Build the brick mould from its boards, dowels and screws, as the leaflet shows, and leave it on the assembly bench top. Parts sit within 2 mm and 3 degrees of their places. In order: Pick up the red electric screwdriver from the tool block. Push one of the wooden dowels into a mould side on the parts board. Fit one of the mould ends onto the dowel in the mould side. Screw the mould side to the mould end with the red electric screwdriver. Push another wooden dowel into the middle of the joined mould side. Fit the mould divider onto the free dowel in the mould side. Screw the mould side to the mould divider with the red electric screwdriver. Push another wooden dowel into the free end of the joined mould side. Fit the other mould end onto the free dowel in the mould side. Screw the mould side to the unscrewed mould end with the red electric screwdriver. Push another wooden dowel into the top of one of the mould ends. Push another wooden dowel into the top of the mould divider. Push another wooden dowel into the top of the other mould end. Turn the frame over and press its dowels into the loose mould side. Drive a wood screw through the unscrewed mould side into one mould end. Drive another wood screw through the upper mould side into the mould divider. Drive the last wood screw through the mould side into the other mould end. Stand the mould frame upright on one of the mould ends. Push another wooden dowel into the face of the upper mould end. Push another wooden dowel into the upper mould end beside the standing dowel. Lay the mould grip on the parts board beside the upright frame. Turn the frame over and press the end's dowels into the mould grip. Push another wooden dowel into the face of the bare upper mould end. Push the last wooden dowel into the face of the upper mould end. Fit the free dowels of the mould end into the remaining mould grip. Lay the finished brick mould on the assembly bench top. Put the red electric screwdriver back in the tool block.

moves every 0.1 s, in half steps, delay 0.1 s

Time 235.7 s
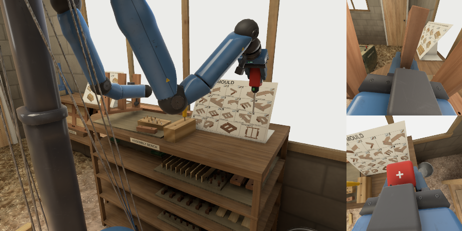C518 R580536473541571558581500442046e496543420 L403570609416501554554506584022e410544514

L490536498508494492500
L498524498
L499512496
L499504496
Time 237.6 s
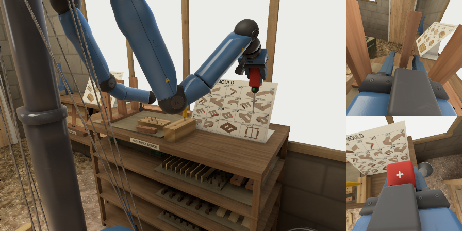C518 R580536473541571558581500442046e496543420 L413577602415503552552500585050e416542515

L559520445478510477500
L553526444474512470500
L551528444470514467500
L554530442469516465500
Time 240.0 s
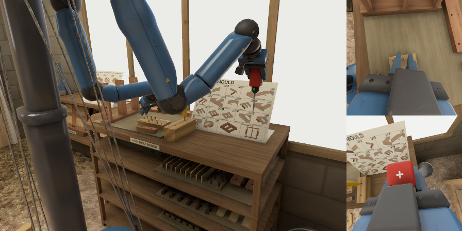C518 R580536473541571558581500442046e496543420 L448598567459577550577500563019e404548497

hold
hold
L500512500
L500524500
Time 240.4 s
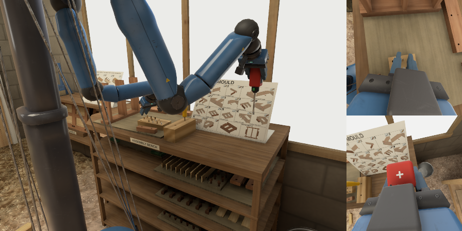C518 R580536473541571558581500442046e496543420 L448598568459577550577500563019e404548497

L500524500
L500520500
L500512500
hold
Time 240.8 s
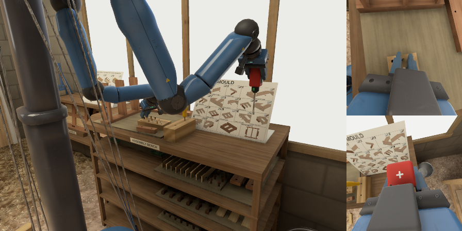C518 R580536473541571558581500442046e496543420 L448604568459576550577500563019e405548497

hold
L498500500500500500481
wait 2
L500498500
hold
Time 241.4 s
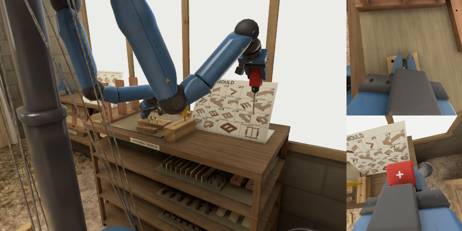C518 R580536473541571558581500442046e496543420 L448604568459576550577500563007e405548497

hold
hold
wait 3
L500482500
L500464500
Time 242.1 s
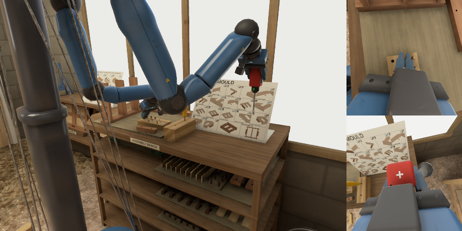C518 R580536473541571558581500442046e496543420 L448603568459576550577500563006e405548497

L497452503
L493446513
L485440533
L476436554
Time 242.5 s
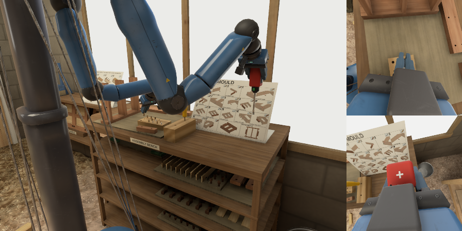C518 R580536473541571558581500442046e496543420 L448592570459577550577500563006e405548498

L469432565498498500500
L469428569
L468426571500498500500
L468426571
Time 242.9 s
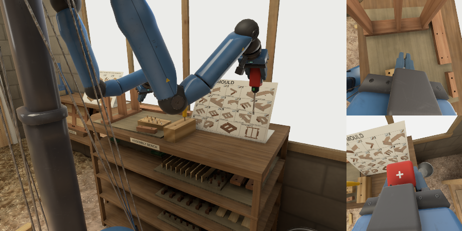C518 R580536473541571558581500442046e496543420 L441577585459578548577500564006e408547504

L468428571
L468428571500498500500
L468426571
L470426571500498500500
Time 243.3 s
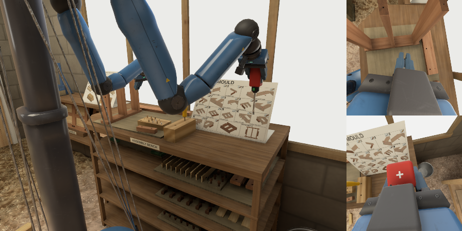C518 R580536473541571558581500442046e496543420 L434561600459578547576500565006e412543515

L470430573
L467434575500498500500
L466440581502498500500
L467450585502498500500
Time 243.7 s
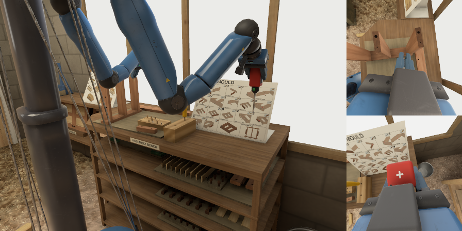C518 R580536473541571558581500442046e496543420 L427546617458578547575501566006e416536530

L470464583502498502500
L474480572503498503500
L486508546
L494530519
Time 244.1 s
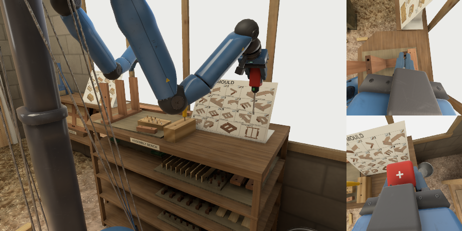C518 R580536473541571558581500442046e496543420 L421540634456577547574501567006e416530541

L497526503
hold
hold
hold
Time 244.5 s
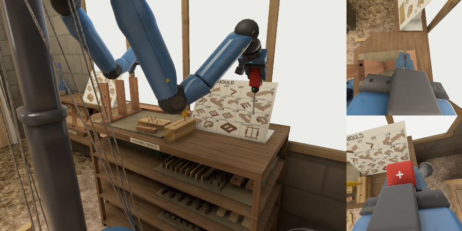C518 R580536473541571558581500442046e496543420 L421544635456576548574500567006e416530540

hold
L500504500500498500500
L500508500
L500510500
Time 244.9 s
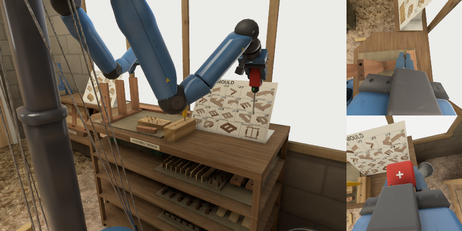C518 R580536473541571558581500442046e496543420 L421545635456576547573500568006e416530540

L500512500
L498514500
L500514500
L500514500
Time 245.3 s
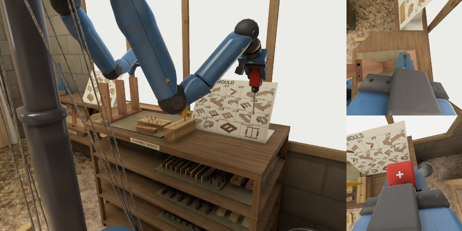C518 R580536473541571558581500442046e496543420 L421547635456576548573500568006e416531540

hold
hold
L500506500
L500502500498502500510
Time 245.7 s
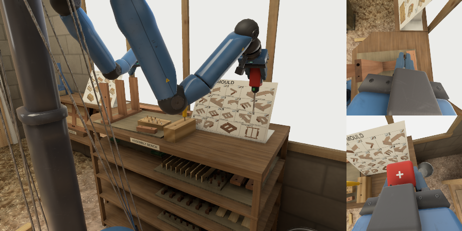C518 R580536473541571558581500442046e496543420 L421547635456576548573500568006e416531539

hold
hold
hold
L500496500
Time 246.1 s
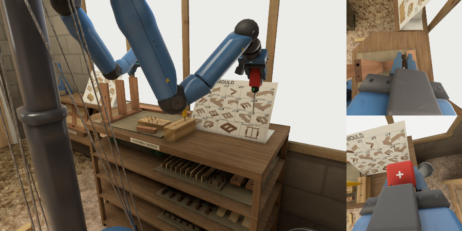C518 R580536473541571558581500442046e496543420 L421548635456576548574501567016e416531539

L496482499
L492470500
L492476500
hold
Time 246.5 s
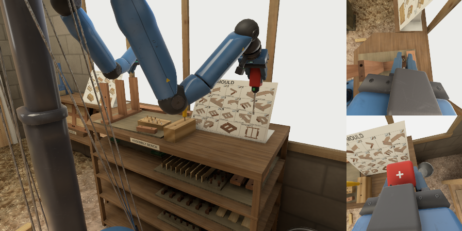C518 R580536473541571558581500442046e496543420 L420543635456576548574500567016e416530540

hold
L500500500500500500484
hold
hold
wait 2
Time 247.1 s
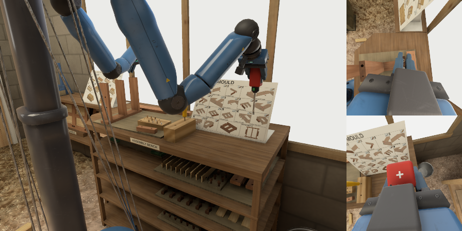C518 R580536473541571558581500442046e496543420 L420543635456576547574501567000e416530541

hold
L500500500
L500510500
L498522500
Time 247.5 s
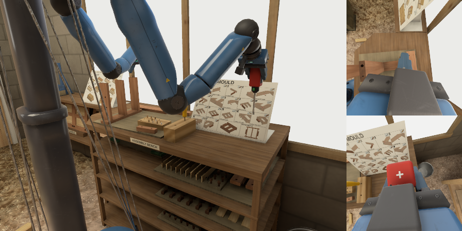C518 R580536473541571558581500442046e496543420 L420544635456576547574501567000e416530540

L498526500
L498536500
L498544500
L498552500
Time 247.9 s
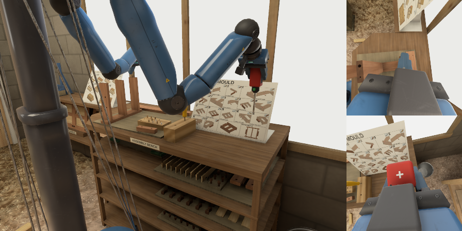C518 R580536472541570558581501442046e496543420 L420546635456575550574499567000e415531539

L498558500
L498562500
L498562500
hold
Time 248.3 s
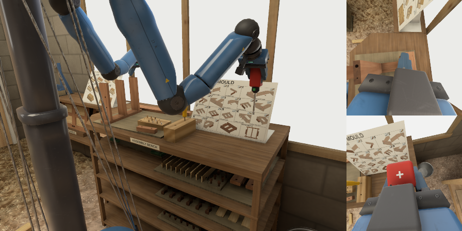C518 R580535472541570558581501442046e496543420 L420548635456573551574497567000e415532538

hold
hold
R510518500498504500500 L498532502
R521538488498506500500 L498506498486500497519
R527554477500508500500 L503488486
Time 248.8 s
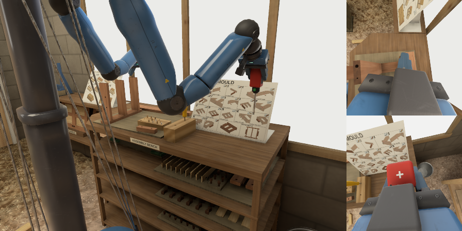C518 R581539470542571557580500440046e494544419 L420548635456574550574499567000e415532539

R530560466500510500500 L512476466
R530564455500512500500 L523478431
R531564451500510498500 L533496405500502500500
R525556460500508500500 L539516398500504500500
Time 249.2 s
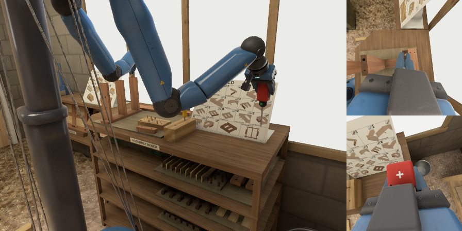C518 R588553464546571554576500435046e490545416 L424545625457577548574500567019e416536532

R520544472500508500500 L541532405
R511524488 L543548415
L546560422500502500500
L545564424
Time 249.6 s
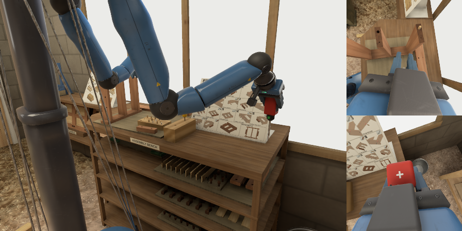C518 R592561459548571552573500432046e489546415 L434552605458576549576500565019e415542517

L543566423
L543566423
R498498498 L545566424498502500500
L545566426
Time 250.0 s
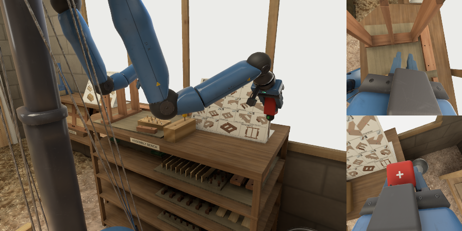C518 R592561459548571552573500432046e489546415 L444567588458576549576500565019e412545507

L544568428
L545566426
L543566425500502498500
L542564429
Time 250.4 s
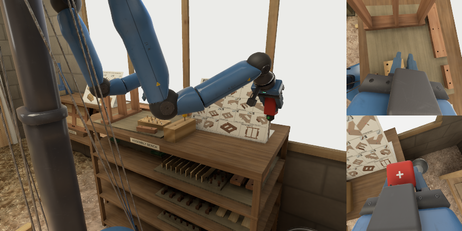C518 R592561459548571552573500432046e489546415 L454582572458576550577500564019e411546501

L536562436
L526560457
L512556480
L503534495
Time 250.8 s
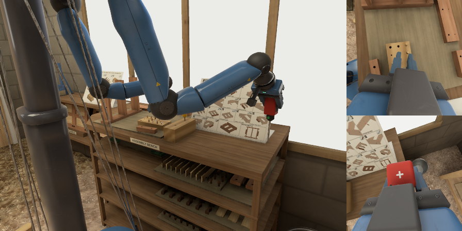C518 R592561459548571552573500432046e489546415 L461595560459576550577500564019e413546499

hold
hold
hold
hold
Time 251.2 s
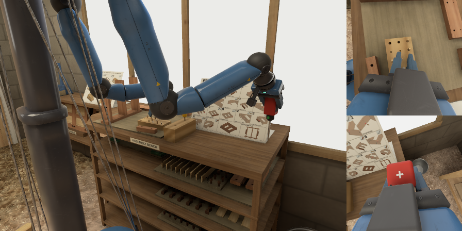C518 R592561459548571552573500432046e489546415 L462598560459576550577500564019e413546499

hold
R500498500
R500498502
hold
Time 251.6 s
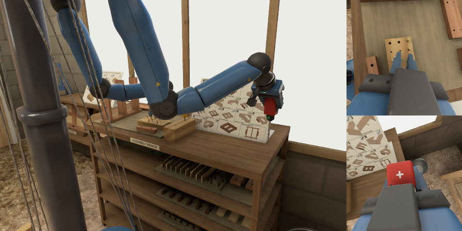C518 R592561459548571552573500432046e489546415 L462598560459577550577500564019e413546499

hold
hold
L499512496498502500500
L497524495
L497526497500502500500
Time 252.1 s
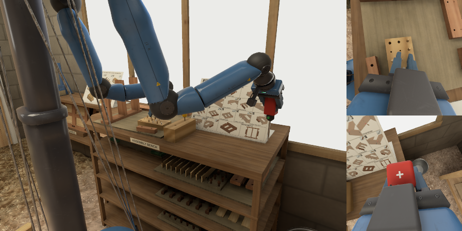C518 R592561459548571552573500432046e489546415 L462600560460577549578500563019e412546499

L497522497
L498512498
hold
hold
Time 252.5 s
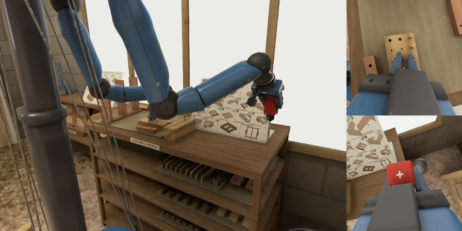C518 R592561459548571552573500432046e489546415 L461604559460577550578500563019e412546498

L498500500500500500481
hold
hold
hold
hold
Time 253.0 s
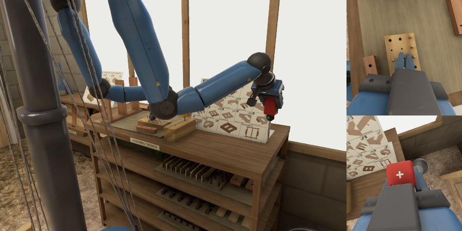C518 R592561459548571552573500432046e489546415 L461604559460577550578500563006e412546498

hold
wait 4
L500482500
L500462502
L495452503
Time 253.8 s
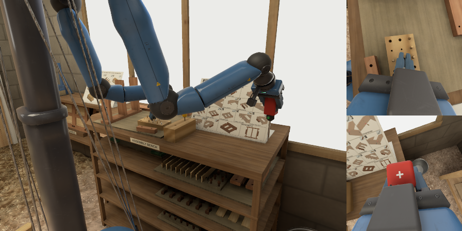C518 R592561459548571552573500432046e489546415 L461600559460577550578500562006e412547498

L486446509500502500500
L466440523500506500500
L449436538500510500500
L437434546500512502500
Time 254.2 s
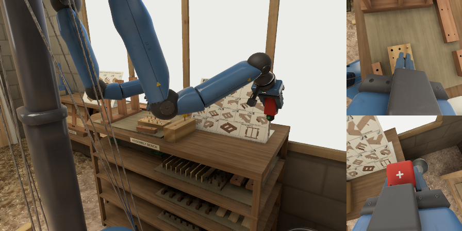C518 R592561459548571552573500432046e489546415 L455587564463577551581500559006e406548497

L432430549500514502500
L432428551500514500500
R500498500 L432428549500514500500
L432430549500514500500
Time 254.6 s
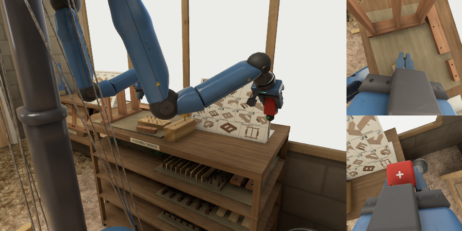C518 R592561459548571552573500432046e489546415 L440572575469578554587500550006e399549495

L434430549502514500500
L434428549502512502500
L432428549500512502500
L432430549500514500500
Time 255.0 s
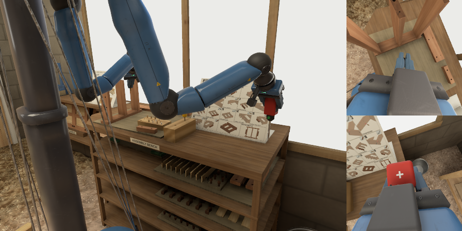C518 R592561459548571552573500432046e489546415 L425556586474578557591500541006e398548496

L434430549502514500500
L435434555502514500500
L437442562502516502500
L448462569502516502500
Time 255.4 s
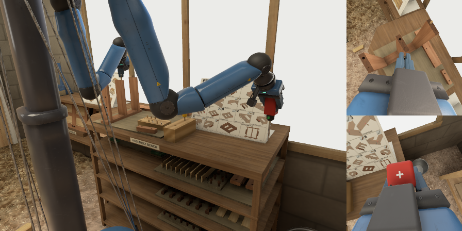C518 R592561459548571552573500432046e489546415 L411542598481578560596500529006e399547505

L463484568502514500500
L478514546502508500500
L492534519502504500500
L499526504
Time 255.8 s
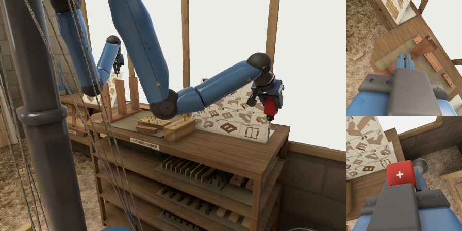C518 R592561459548571552573500432046e489546415 L405544608485577562597501523006e398547510

hold
L498500498
hold
hold
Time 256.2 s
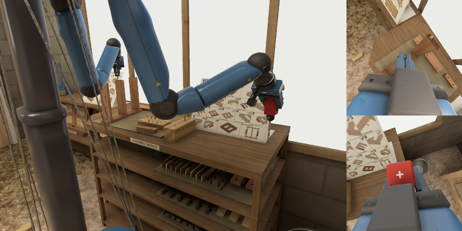C518 R592561459548571552573500432046e489546415 L405545608485577562597500522006e398547509

hold
L498500498
L497502497
hold
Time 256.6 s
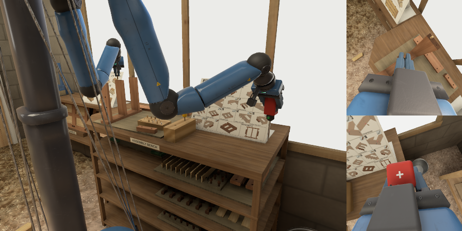C518 R592561459548571552573500432046e489546415 L405545608485577562597500522006e398547509

L496504499
L498508500
L498512500
L498514500
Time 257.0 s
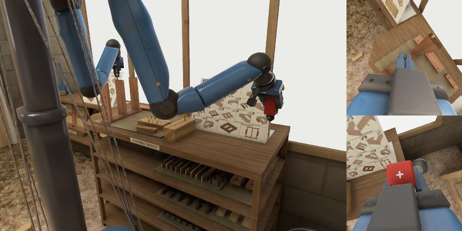C518 R592561459548571552573500432046e490546415 L405547608485577562597500523006e397547507

L498514498
L500512498
L500512498
hold
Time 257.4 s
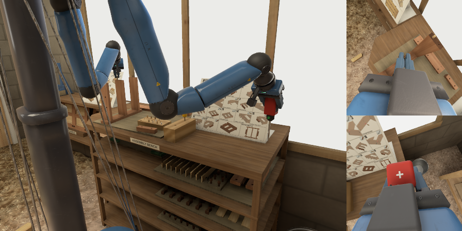C518 R592561459548571552573500432046e489546415 L405547608485576563597500523006e397547506

hold
L500506498
L500502498496500499510
hold
hold
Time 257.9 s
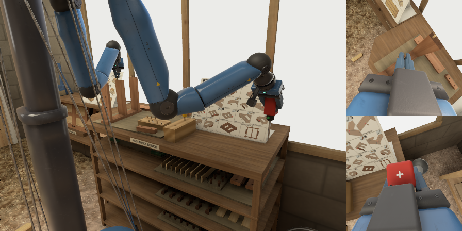C518 R592561459548571552573500432046e489546415 L405547608485576563597500523006e397547507

hold
L498496500
L495482505
L494470509
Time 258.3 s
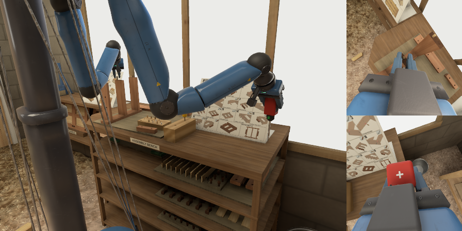C518 R592561459548571552573500432046e490546415 L405546608485577562597500523016e397547508

L496478507
hold
hold
L498498500500500500484
hold
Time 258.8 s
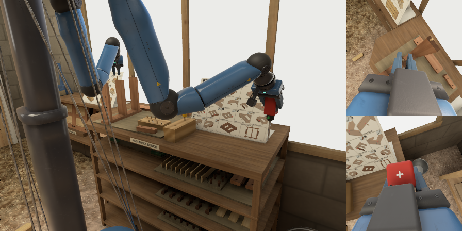C518 R592561459548571552573500432046e490546415 L404543609485577562597500523016e398546511

hold
hold
hold
hold
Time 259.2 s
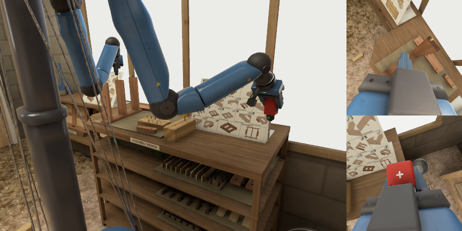C518 R592561459548571552573500432046e490546415 L404543609485577562597500523000e398546511

L500502498
L500510498
L498520500
L498524500
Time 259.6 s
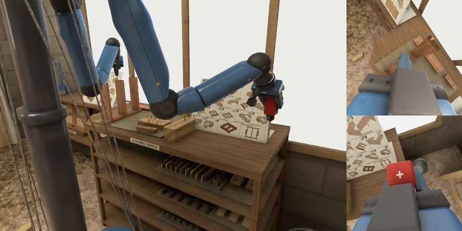C518 R592561459548571552573500432046e489546415 L404545609485577563597500523000e398547509

L498532500
L498538500
L498544500
L498550500
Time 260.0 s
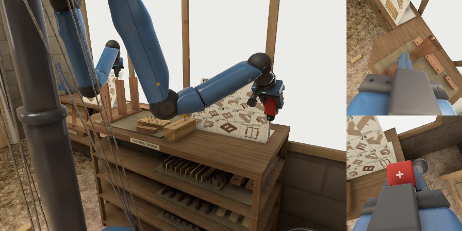C518 R592561459548570552573500432046e489546415 L404547609485575565597499523000e397547507

L498554500
L498552500
hold
hold
